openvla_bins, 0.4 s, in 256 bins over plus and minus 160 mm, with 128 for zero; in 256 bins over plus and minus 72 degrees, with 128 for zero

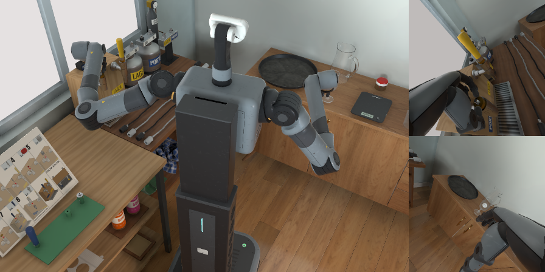R 517 -158 1895, 1 73 68, 32 -65 69, 96, tips 17 -13 122, 29 106 123, 6 107 125, -18 107 121. L -481 -284 1941, 1 73 68, -10 68 -73, 11, tips 17 -25 108, 25 -61 109, 6 -43 75, -13 -40 67. Base. Camera 1395, -1 -73 -68

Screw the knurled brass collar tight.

128 128 128 128 128 128 255 128 128 128 128 128 128 128 128 128 128 128 128 128 130 129 128 128 128 0 128 125 128 128 131 128 128 128 126 128 128 126 128 128 128
